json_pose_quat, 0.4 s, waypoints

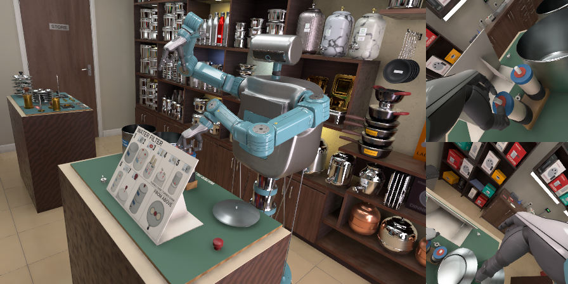R 442 -239 514, 0 0 -100, 100 0 0, 72, tips 15 -12 123, 15 105 124, 6 44 74. L 435 -66 179, 1 0 -100, -98 22 -1, 18, tips 17 -23 107, 17 -68 109, 6 -45 65. Base. Camera 997 896 632, -54 -77 -34, -83 55 7
{"right": {"position": [0.442, -0.239, 0.514], "rotation": [0.001, -0.707, -0.707, -0.001], "gripper": 0.072, "thumb": [0.015, -0.012, 0.123], "index": [0.015, 0.105, 0.124], "middle": [0.006, 0.044, 0.074]}, "left": {"position": [0.435, -0.066, 0.179], "rotation": [0.002, -0.624, 0.781, -0.002], "gripper": 0.018, "thumb": [0.017, -0.023, 0.107], "index": [0.017, -0.068, 0.109], "middle": [0.006, -0.045, 0.065]}, "base": [0.000, 0.000, 0.000]}

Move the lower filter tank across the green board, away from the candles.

{"right": {"position": [0.443, -0.237, 0.510], "rotation": [0.004, -0.709, -0.706, -0.004], "index": [0.015, 0.106, 0.124], "middle": [0.006, 0.044, 0.075]}, "left": {"position": [0.433, -0.065, 0.226], "rotation": [0.001, -0.624, 0.781, -0.004], "gripper": 0.048, "thumb": [0.016, -0.002, 0.123], "index": [0.015, -0.093, 0.125], "middle": [0.006, -0.044, 0.073]}}
